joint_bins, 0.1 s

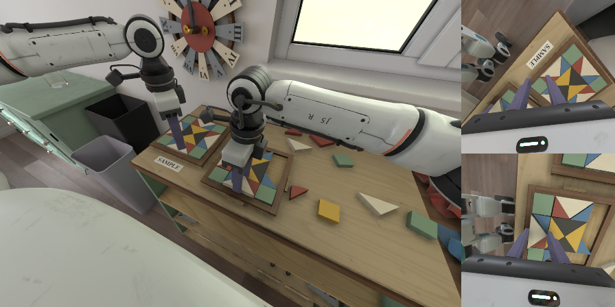R joints 93 -8 -86 81 -88 93 -1, 376 121 56, 0 0 -100, 100 0 0, 48. L joints 127 70 -116 115 104 -93 4, 389 340 109, 1 0 -100, 61 79 0, 41. Torso joints 295. Base. Head 27 46. Camera 142 36 425, 62 31 -72, 45 -89 0

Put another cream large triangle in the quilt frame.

127 128 127 128 127 127 128 86 128 128 128 128 128 128 128 81 128 128 128 128 128 128
